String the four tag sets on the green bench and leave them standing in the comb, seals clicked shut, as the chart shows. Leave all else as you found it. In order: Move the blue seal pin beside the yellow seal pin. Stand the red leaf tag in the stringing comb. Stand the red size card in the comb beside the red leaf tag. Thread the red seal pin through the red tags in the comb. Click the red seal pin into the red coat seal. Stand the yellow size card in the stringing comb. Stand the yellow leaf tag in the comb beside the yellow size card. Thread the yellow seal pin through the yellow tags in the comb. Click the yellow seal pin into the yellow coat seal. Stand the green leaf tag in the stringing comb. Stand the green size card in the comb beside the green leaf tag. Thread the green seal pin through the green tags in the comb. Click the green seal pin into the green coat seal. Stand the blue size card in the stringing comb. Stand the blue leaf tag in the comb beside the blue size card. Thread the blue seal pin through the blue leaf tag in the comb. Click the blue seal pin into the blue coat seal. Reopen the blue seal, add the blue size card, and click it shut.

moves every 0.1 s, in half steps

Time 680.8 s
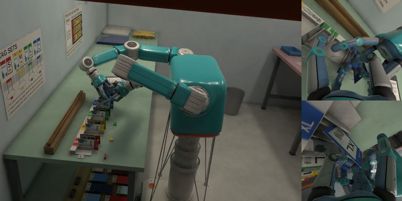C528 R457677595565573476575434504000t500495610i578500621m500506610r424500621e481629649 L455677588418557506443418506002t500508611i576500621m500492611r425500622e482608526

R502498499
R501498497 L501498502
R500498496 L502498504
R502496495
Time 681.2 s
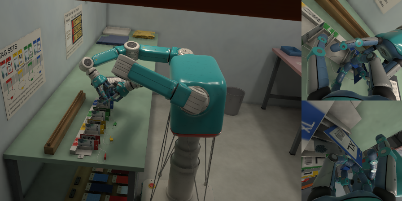C528 R457677595565573476575434504000t500495609i575500622m500506610r424500622e481629649 L454677588418557505443418506002t500508611i576500621m500492611r425500622e482608526

R501496493r499500499 L502496506
R501496493 L503496507
R503496492
Rr501500500
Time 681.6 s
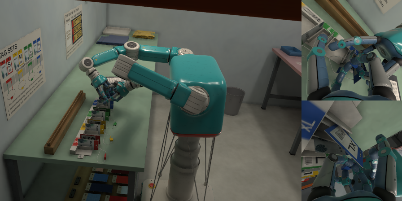C528 R457677594565573476575434504000t500495609i575500622m500506610r424500621e481629648 L454677589418557505443418506002t500507611i576500621m500492611r425500622e482608527

hold
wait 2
R501496493 L503498507
hold
R502496490 L504496509
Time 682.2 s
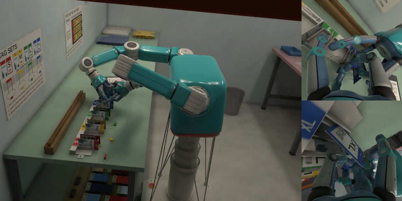C528 R457677594565573476575434504000t500495609i575500622m500506610r425500622e481629648 L454677589418557505443418505002t500507611i576500621m500492611r425500622e482609527

L504496509
R502494490
hold
hold
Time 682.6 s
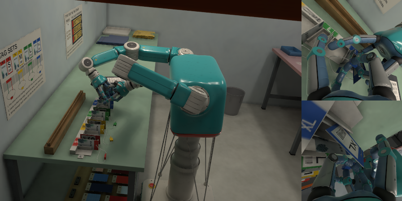C528 R457677594565573476575434503000t500495609i575500622m500506610r425500622e481629648 L454677589418557505443418505002t500507611i576500621m500492611r425500622e482609527

hold
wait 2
R504496494 L505496507
R503496497 L503496503
R502496499 L503496501
